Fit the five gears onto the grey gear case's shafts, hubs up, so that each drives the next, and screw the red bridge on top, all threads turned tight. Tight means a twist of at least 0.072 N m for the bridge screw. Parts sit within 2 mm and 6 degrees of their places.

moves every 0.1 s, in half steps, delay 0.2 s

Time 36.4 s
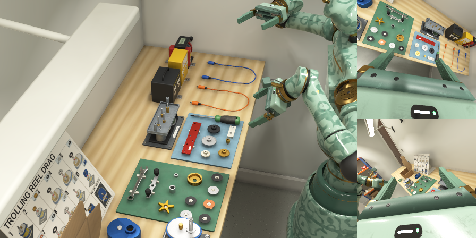C539 R567739677425507434436520574110e612781770 L565772596438573529520479596110e628760521

hold
B501502501
B504506504
R500500498 L500500498 B508512509
R498500496 B512519513
B516525516
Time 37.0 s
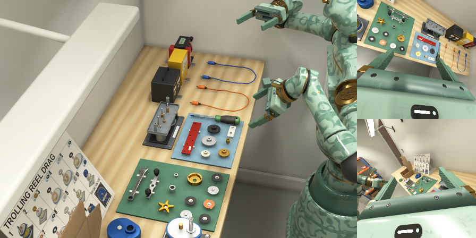C539 R566739675426507433436520574110e611781769 L564771594438573528519479596110e628760519

B520530520
B522534523
B523538526
B525540527
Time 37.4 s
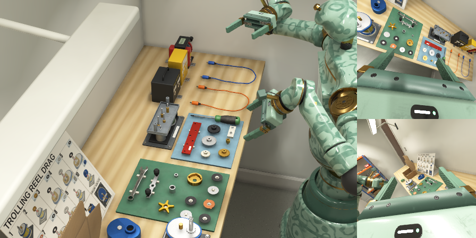C539 R553739656430507429431520569110e591780751 L557772575436573524513479597110e626760504

B526542528
B526542529
B527542529
B527542528
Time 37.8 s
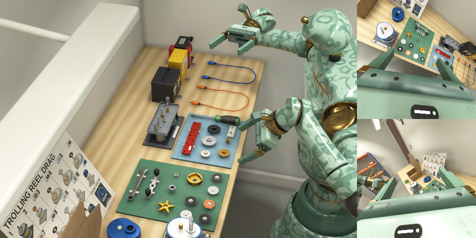C539 R539739628437507423425520563110e569780727 L550772548435573519504479598110e625760483

B524539526
B522536525
B521533522
B518528518
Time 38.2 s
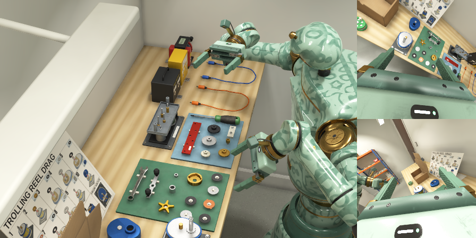C539 R529739604443507418421520557110e553781708 L545772525433573514497479598110e625760468

B514522515
B511517512
B507510508
B503504503
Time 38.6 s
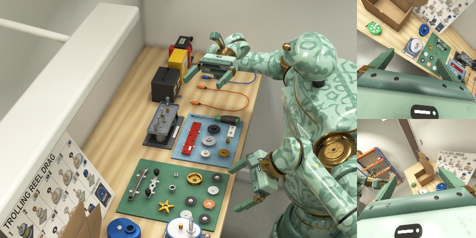C539 R522739586447507415418520553110e540780689 L543772507433573510492479597110e626760454

hold
hold
hold
hold
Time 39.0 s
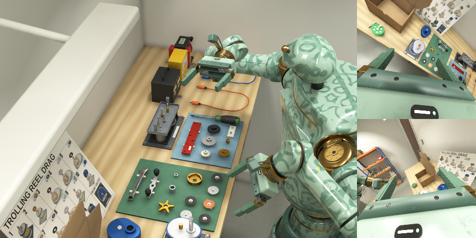C539 R522739583448507415417520552110e537780685 L543772505433573510491479597110e626760451

hold
hold
hold
R502494500 L500492500e502494502
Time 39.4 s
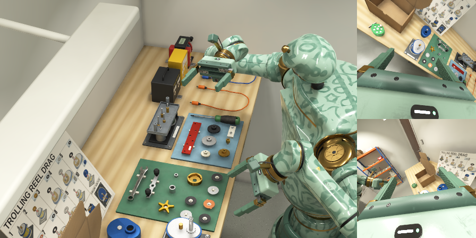C539 R522739583448507415417520552110e537780685 L543772505433573510491479597110e626760451

R504482500e504490496 L502482500e508474501
R504470502e507484493 L504472502e506470501
R504462502e512474495 L504464502e488484499
R502456500e512464495 L502454500e468502497
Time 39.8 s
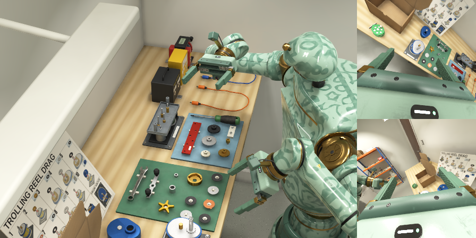C539 R522736583448507415417520552110e538779684 L544769505433573510491479597110e627757452

R500448500e510458495 L500446500e458502500
R500448500e510456495 L500448500e470486503
R502450502500500502500e510458497 L500450500e486470503
R502458502e510464499 L502458502e498466502
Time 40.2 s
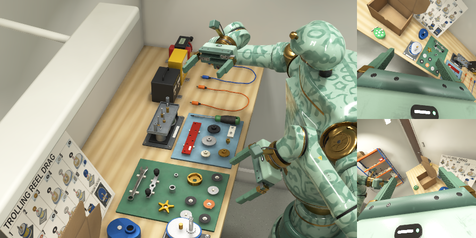C539 R522724583448507415417520552110e540769683 L544757505432573510491479597110e620754452

R500464500e510468499 L502464502e502466502
R500462500e510466497 L500462500e502466502
R500460500e510466499 L500462500e502464502
R502460500e510464499 L502460500e502464502
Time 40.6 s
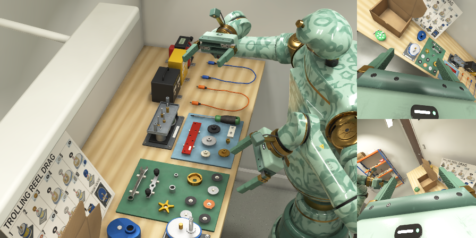C539 R522716583448507415417519552110e542763682 L544749505433573510491479597110e620748452

R502460500e510464499 L500460500e502462502
R500458502e510462499 L500458500e502460502
R498458502e508462499 L500458502e500460502
R500460500500500498500e508462497 L500458502e500462502
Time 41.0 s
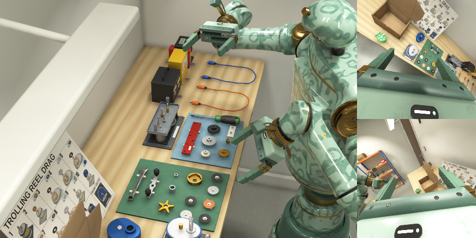C539 R523707583448507415417519552110e544754682 L544740505433573510491479597110e620740452

R500462500e508464497 L500460500e504460502
R500460500e508462499 L500460500e506458501
R500462500e508464499 L500460500e504460502
R500464500e508466499 L500462500e506458501
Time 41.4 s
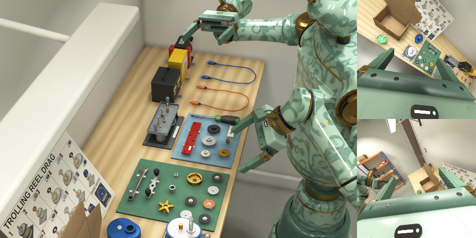C539 R522698583448507415417520552110e546746682 L544731505433573510491479597110e620731453

R498470500e510472499 L500470500e512460501
R500480500e508480499 L500480500e510470499
R500492500e502492500 L500492500e506484501
Re500500498
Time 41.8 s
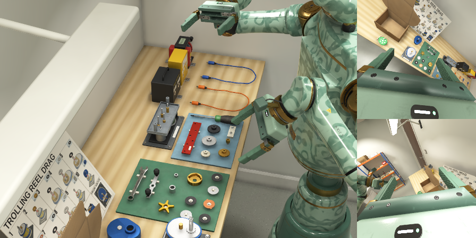C539 R522690583448507415417520552110e549738681 L544723505433573510491479597110e622720453

hold
hold
hold
hold
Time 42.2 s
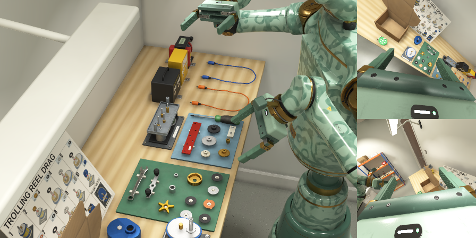C539 R522690583448507415417520552110e549738681 L543723505433573510491479597110e623719453

R504498500500498500500
R508502495500494502500
R513504493500490502500
R521504490498486504500e505508506
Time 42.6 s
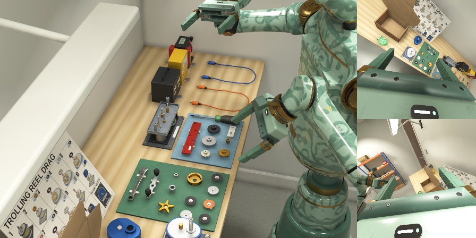C539 R522690583449507414416520551110e549738681 L543723505433573510491479597110e623719453

R529506487497482506500e507512507
R533506487497478506500e509516507
R537502488493474507500e511520507
R541500490489470507500e513524511
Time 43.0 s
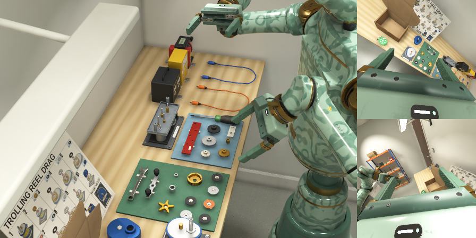C539 R528692580462504408409517538110e550741682 L543723505433573510491479597110e622719453

R546496493483470508500e517526510
R546488499477472506500e519528510
R543480506472474505500e519528512
R536474515466476503500e521528512
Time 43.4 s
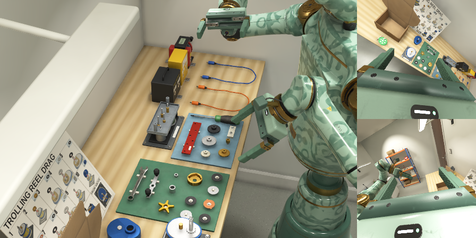C539 R538691578483490402402515515110e554747685 L543723505432573510491479597110e622719453

R525468526460482500500e525532514
R510464537455490494500e527532513
R493464547453498491500e529532513
R472468557452506485500e531532513
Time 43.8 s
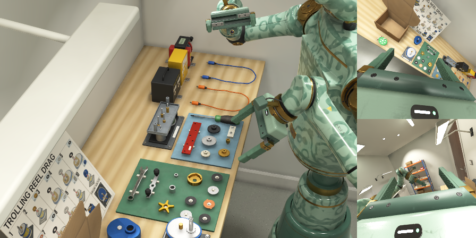C539 R543684584496462408402518497110e559753688 L543723505433573510491479597110e622719453

R448478565452516479500e533532513
R429496569457528470500e535532513
R409520573464536463500e538530514
R399546576472542457500e538528514
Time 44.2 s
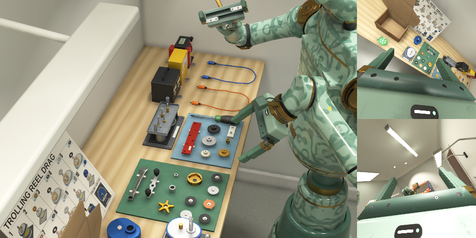C539 R535680596482437425404530499110e564758691 L543723505433573510491479597110e622719453

R395576577481548450500e538524516
R397608573494550444500e540520516
R406634568506548439500e540520514
R424658564518544436500e538518514
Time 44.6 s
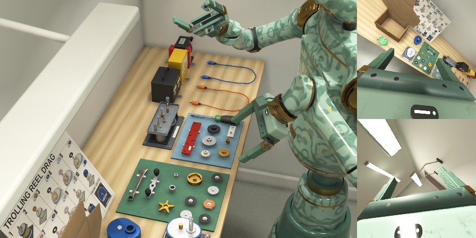C539 R512693613438440450424562521110e573764694 L543723505433573510491479597110e622719453

R449674557529538433500e538514516
R475684551537530432500e536510515
R501688546543522431500e536510515
R526680544548514433500e533508513
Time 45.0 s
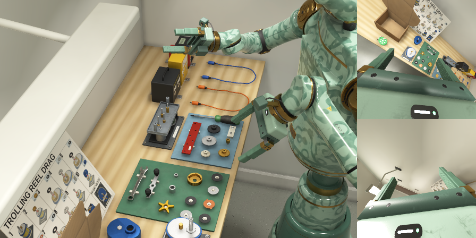C539 R497729626406486469472581551110e582768698 L543723505433573510491479597110e622719453

R548672539550504433500e533506511
R564656536548494437500e529504511
R578638534546488441500e527502511
R584618532545484445500e525502508
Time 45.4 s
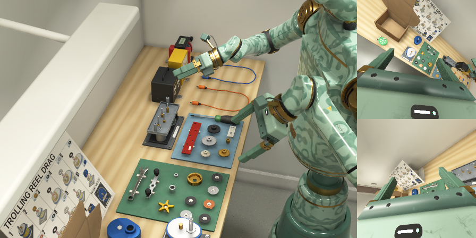C539 R506773637414548483514555582110e592770702 L543723505432573510491479597110e622719453

R585600528539480448500e521500506
R583582526533476452500e519500508
R575564525528476461500e517500506
R566550521523478466500e515500505
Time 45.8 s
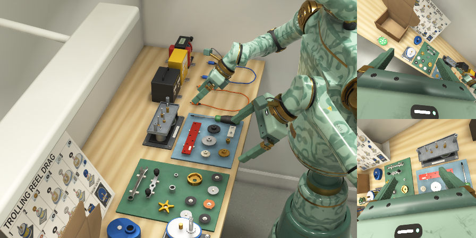C539 R525796643441580492515520597110e598770705 L543723505432573510491479597110e622719453

R558538516519480472500e510500503
R548528513514484477500e508500503
R535520511510488483500e506500501
R521512508507492489500e502500502
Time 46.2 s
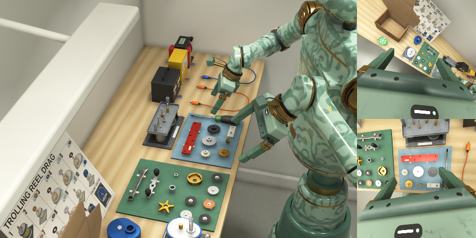C539 R537804647459591497503504600110e601770706 L543723505433573510491479597110e622719453

R510506503503496494500
hold
hold
R502480500500504498500
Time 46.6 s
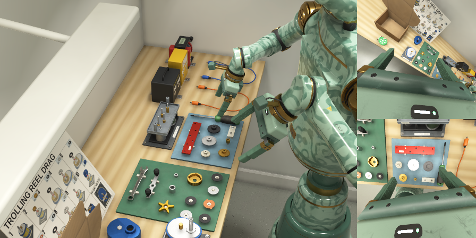C539 R541807648466594499497500600110e602770706 L543723505433573510491479597110e622719453

R506464497500512496487
R511466493499530488500
R519476490496548482460
R521484488494556479460
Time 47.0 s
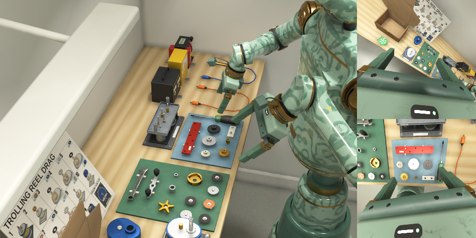C539 R542802648468595501505500600110e599769706 L543723505432573510491479597110e622719453

R523492488492558479460
R525500485490560479460e462478498
R523508486490558479460e478488496
R520518484488554483460
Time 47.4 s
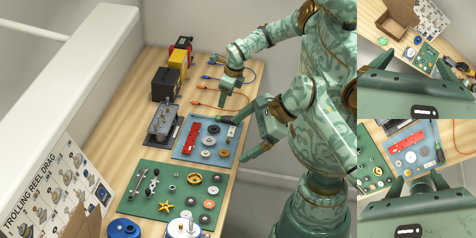C539 R547799645487599506551501586068e586764704 L543723505432573510491479597110e622719453

R517530486487548487483
R513556491491532491500
R506578495496514496500
R504594500e557556470
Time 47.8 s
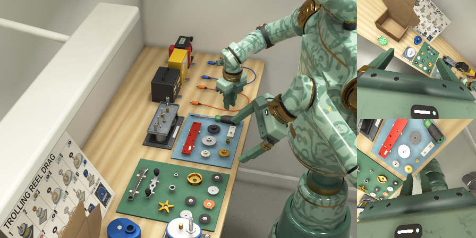C539 R551807642499600501577500564020e588767703 L543723505432573510491479597110e622719453

R502600502500502500500e559552468
R500596502e547540469
R500584502
R500564500
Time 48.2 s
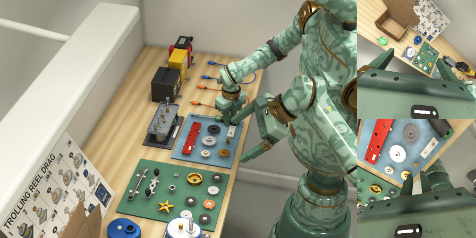C539 R551826642501600500579500561020e597776698 L543723505433573510491479597110e622719453

R500542500
R500520500
hold
hold
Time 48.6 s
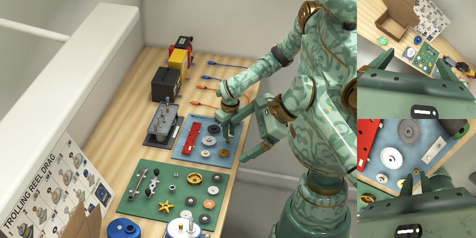C539 R551838642500600500579500562020e602780694 L543723505433573510491479597110e622719453

hold
R500506502500510500500
R500514502500522500500
R498516500500526500500
R498516500500524500500
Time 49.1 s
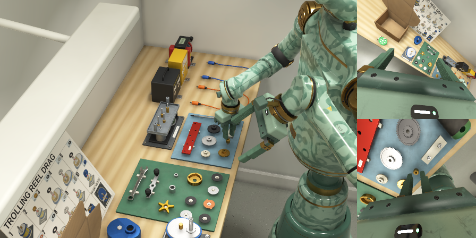C539 R551840642500600500582500557020e603781693 L543723505432573510491479597110e622719453

R500516500
R500516500500504502500
R500512500
hold
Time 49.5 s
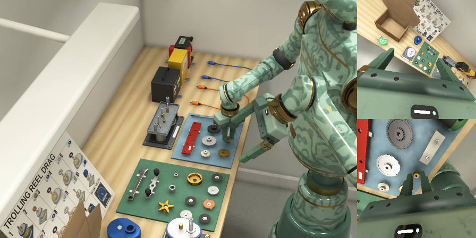C539 R551843642500600500589500546020e604782691 L543723505433573510491479597110e622719453

hold
R500498500500500500480
hold
hold
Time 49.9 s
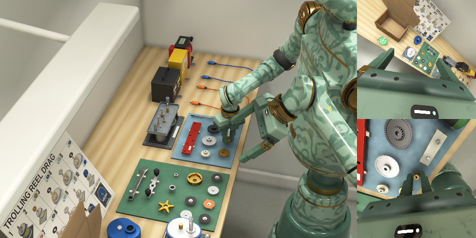C539 R551845642499600500589501545020e604782691 L543723505432573510491479597110e622719453

hold
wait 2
R498480502
R490458501500502500500e492498503
R462450504500512500500
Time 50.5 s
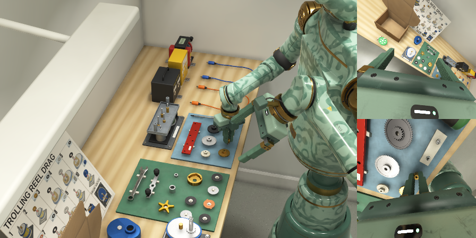C539 R551844642499600500589501545012e604782691 L543723505433573510491479597110e622719453

R430448505500522498500
R412450507500528498500
R406452509500530500500
R402450510500530502500e429486469
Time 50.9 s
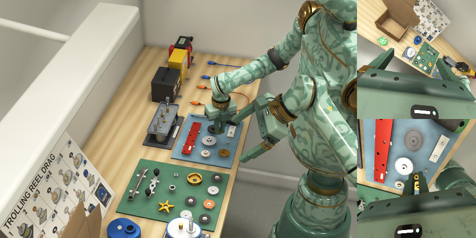C539 R537832643500600500595500532012e594781689 L543723505432573510491479597110e622719453

R404450510500530500500e430482465
R404452508500530500500
R404452508500530502500
R406452509500530502500
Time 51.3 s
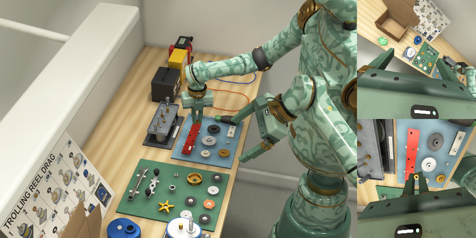C539 R518822645500600500599500512012e582778683 L543723505432573510491479597110e622719453

R406454509500528502500
R408466509502528502500
R418484506502526502500
R444508506500518502500
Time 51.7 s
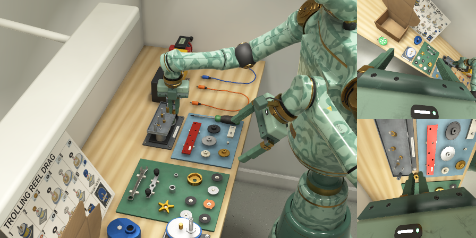C539 R494811647501600500599499486012e561766673 L543723505432573510491479597110e622719453

R472524503500508502500
R490520503
hold
hold
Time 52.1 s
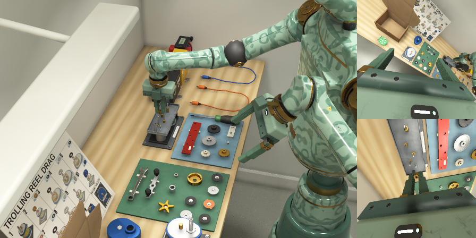C539 R486814648500600500597500478012e556762667 L543723505433573510491479597110e622719453

hold
R500520498500502500500
R500540496
R500548498500502500500
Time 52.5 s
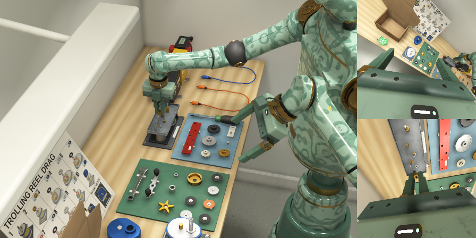C539 R486816648500600500597500477012e556762667 L543723505432573510491479597110e622719453

R500548500
R502538500
R502526500
R500518500
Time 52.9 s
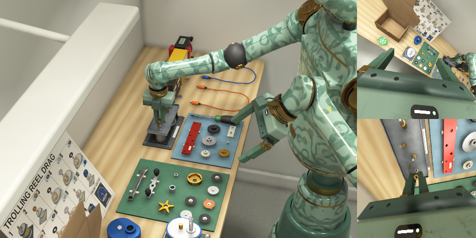C539 R486825648500600500597500476012e556763664 L543723505433573510491479597110e622719453

R500512500
R502506500
hold
hold
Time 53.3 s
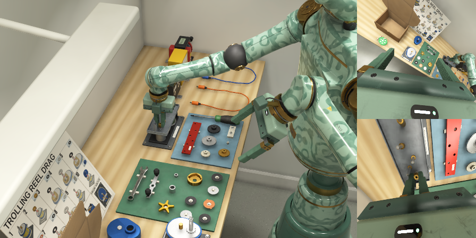C539 R486829647500600500597500476012e556763663 L543723505433573510491479597110e622719453

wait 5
R502504502
R502508502
R502510500
R502508500
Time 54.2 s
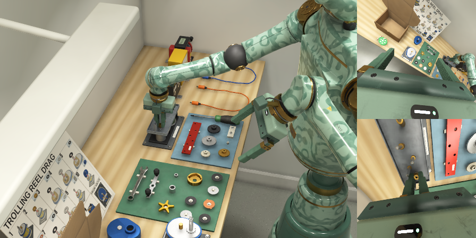C539 R486830647500600500597500476012e556763663 L543723505433573510491479597110e622719453

hold
hold
R502500500500500500510
R502500500500500500505
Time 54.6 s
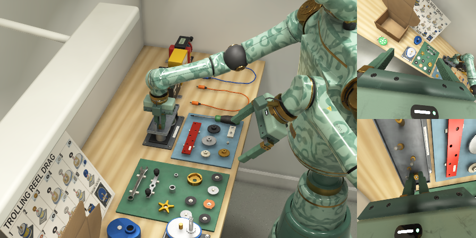C539 R486831647500600500597500477012e556763663 L543723505433573510491479597110e622719453

hold
hold
hold
hold
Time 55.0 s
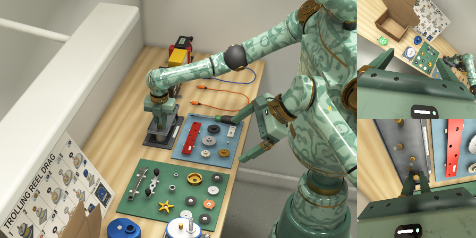C539 R486831647500600500597500477017e556763663 L543723505433573510491479597110e622719453

hold
R500480502
R500460502
R504448500500496500500
R512446495504490500500
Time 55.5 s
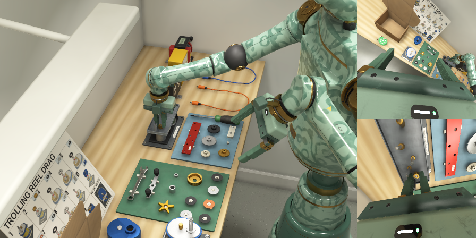C539 R486827648500600500597501476017e556763664 L543723505433573510491479597110e622719453

R531462487510470499500
R552482479518450498500
R564504474522438498500
R563520472522434500500
